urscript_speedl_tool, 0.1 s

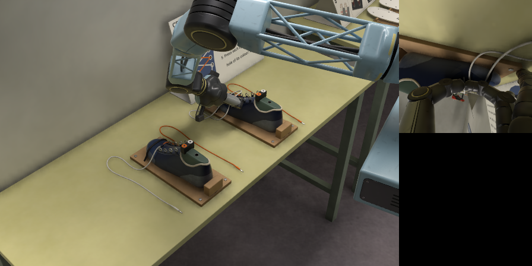R 92 1027 1410, 59 68 44, -73 20 65, 0, tips 0 -14 158, 30 113 166, 0 8 159, -30 106 172. Base. Camera 1087, -1 63 77, 100 2 0

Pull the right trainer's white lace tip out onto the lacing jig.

speedl(in_tool([0.033, 0.000, -0.031, 0.06, -0.05, 0.00]), a=5)
rq_move(255)
set_thumb([0.000, 0.000, 0.000])
set_index([0.000, 0.000, 0.000])
set_middle([0.000, 0.000, 0.000])
set_ring([0.000, 0.000, 0.000])
set_base([0.000, 0.000, 0.00])
